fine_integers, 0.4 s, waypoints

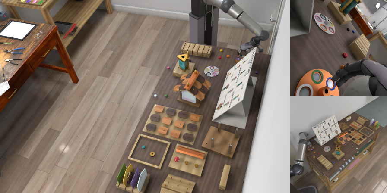R 526 -260 46, 0 0 -100, -81 -58 0, 28, tips 12 19 105, 20 60 105, 6 59 105, -8 34 56. Base. Camera 1417 -1561 1527, -56 30 -77, 61 78 -13
52623,-26028,4569,27951,-14320,-18,2806,1249,1883,10475,1954,5975,10531,574,5923,10480,-842,3387,5598,0,0,0

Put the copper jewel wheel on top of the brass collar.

52683,-25994,1878,28007,-14212,-40,2804,1264,1884,10480,1952,5982,10529,577,5934,10481,-842,3363,5562,-14,-10,0
